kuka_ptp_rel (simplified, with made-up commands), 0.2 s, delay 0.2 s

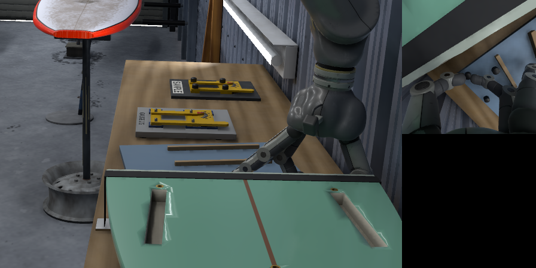R joints -2 64 6 78 -18 48 -153, 687 75 19, -4 3 -100, -86 50 5, 8, tips 0 -19 158, 30 121 160, 0 13 160, -30 121 160. Torso joints 872. Camera 467 -882 414, 4 95 -30, 100 -3 5

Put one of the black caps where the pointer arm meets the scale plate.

PTP_REL {A1 -0.05, A2 -1.50, A3 0.10, A4 0.95, A5 -0.10, A6 0.63, A7 0.20}
GRIP(0.0)
SET_index({index_x 0.0, index_y -4.7, index_z 3.4})
SET_ring({ring_x 0.0, ring_y -1.7, ring_z 1.2})
